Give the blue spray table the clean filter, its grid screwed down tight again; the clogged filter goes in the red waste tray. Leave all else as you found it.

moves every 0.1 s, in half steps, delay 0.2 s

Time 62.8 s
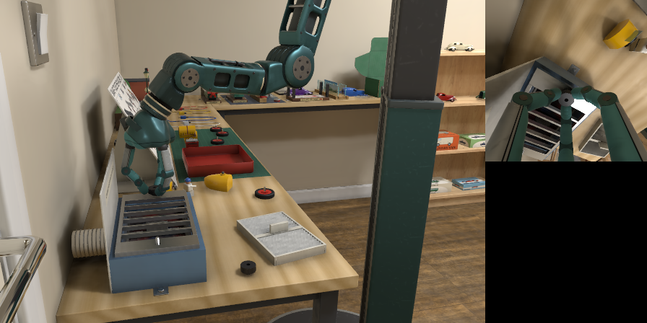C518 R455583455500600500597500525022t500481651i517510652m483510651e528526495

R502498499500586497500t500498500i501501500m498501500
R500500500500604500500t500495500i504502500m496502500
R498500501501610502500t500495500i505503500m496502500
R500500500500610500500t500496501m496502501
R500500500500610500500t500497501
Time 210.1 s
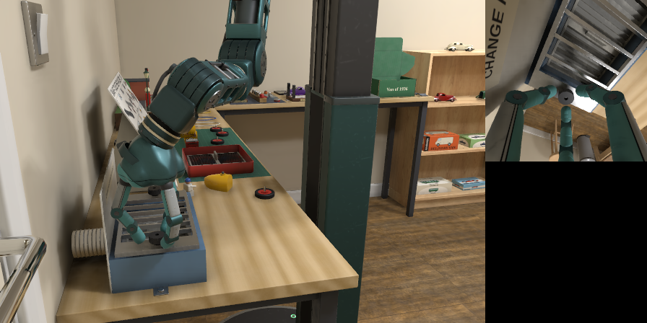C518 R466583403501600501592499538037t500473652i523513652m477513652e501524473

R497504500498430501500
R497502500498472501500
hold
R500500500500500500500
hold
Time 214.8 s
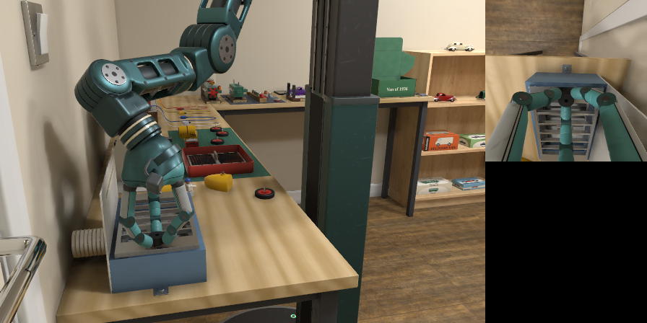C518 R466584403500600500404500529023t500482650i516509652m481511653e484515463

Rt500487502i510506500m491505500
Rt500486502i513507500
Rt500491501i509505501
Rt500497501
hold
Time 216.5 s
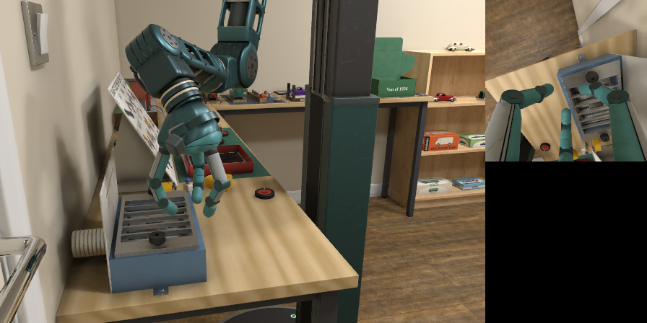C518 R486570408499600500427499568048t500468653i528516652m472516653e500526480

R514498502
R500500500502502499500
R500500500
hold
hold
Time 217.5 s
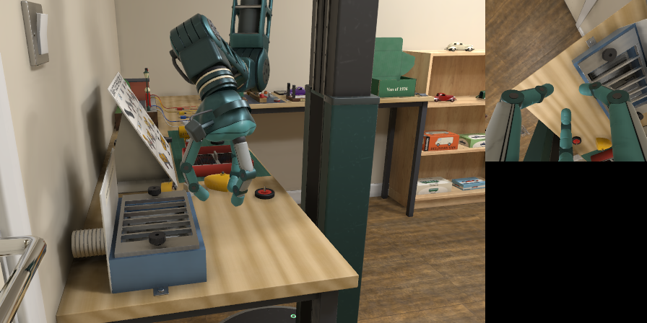C518 R493568409500600500439500579048t500468653i528516652m472516653e503527483

hold
hold
hold
hold
hold
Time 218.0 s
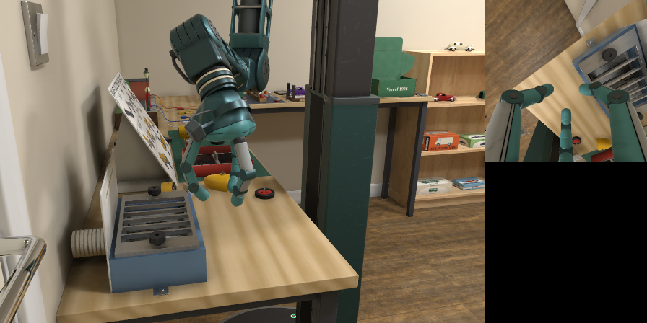C518 R493568409500600500439500579048t500468653i528516652m472516653e503527483

done
